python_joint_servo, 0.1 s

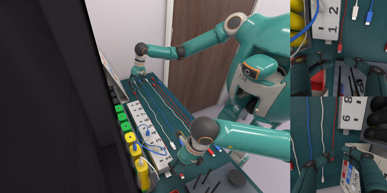R joints 39 45 -2 83 45 -99 6, 532 -422 93, 23 2 -97, 97 3 23, 15, tips 0 -17 146, 12 15 146, -12 16 146. L joints 71 23 -43 59 58 -92 35, 586 94 79, 6 -8 -100, -100 6 -6, 22, tips 0 20 129, 12 -19 131, -12 -19 130. Torso joints 483. Base. Camera 808 253 633, -34 -68 -65, -88 47 -4
right.servo_j([0.673, 0.792, -0.037, 1.454, 0.793, -1.736, 0.113])
right.gripper.move(0.015)
right.move_thumb(0.000, -0.017, 0.146)
right.move_index(0.012, 0.015, 0.146)
right.move_middle(-0.012, 0.016, 0.146)
left.servo_j([1.237, 0.408, -0.745, 1.028, 1.008, -1.604, 0.611])
left.gripper.move(0.022)
left.move_thumb(0.000, 0.020, 0.129)
left.move_index(0.012, -0.019, 0.131)
left.move_middle(-0.012, -0.019, 0.130)
torso.move(0.483)
base.move(0.000, 0.000, 0.000)

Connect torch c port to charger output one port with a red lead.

right.servo_j([0.728, 0.808, -0.063, 1.242, 0.779, -1.747, 0.086])
right.gripper.move(0.016)
right.move_index(0.012, 0.016, 0.147)
right.move_middle(-0.012, 0.016, 0.147)
left.servo_j([1.247, 0.357, -0.781, 0.912, 0.988, -1.571, 0.539])
left.move_index(0.012, -0.019, 0.130)
